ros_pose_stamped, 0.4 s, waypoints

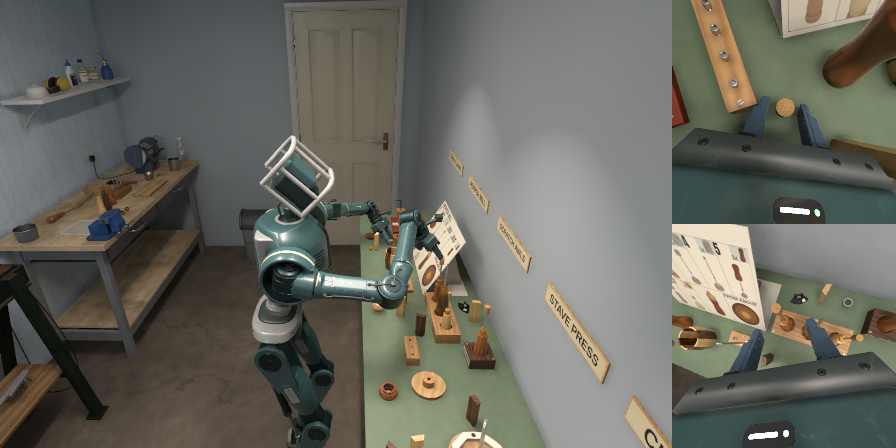R 547 92 285, 51 29 -81, 49 -87 0, 60. L 436 666 20, 55 -31 -78, -50 -87 0, 40. Base. Camera 254 -1254 1076, -5 89 -45, 100 4 -2
right_pose: {position: {x: 0.5468, y: 0.0922, z: 0.2853}, orientation: {x: -0.920, y: -0.242, z: -0.296, w: 0.081}}
right_gripper: {position: 0.0602}
left_pose: {position: {x: 0.4357, y: 0.6656, z: 0.0201}, orientation: {x: 0.910, y: -0.245, z: 0.324, w: 0.085}}
left_gripper: {position: 0.0401}
base: {forward: 0.0000, left: 0.0000, turn_left: 0.000}

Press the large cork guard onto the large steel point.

right_pose: {position: {x: 0.5315, y: 0.0068, z: 0.2691}, orientation: {x: -0.919, y: -0.248, z: -0.296, w: 0.082}}
left_pose: {position: {x: 0.4368, y: 0.6647, z: 0.0181}, orientation: {x: 0.911, y: -0.243, z: 0.323, w: 0.084}}
left_gripper: {position: 0.0001}
base: {forward: -0.0009, left: 0.0006, turn_left: 0.001}
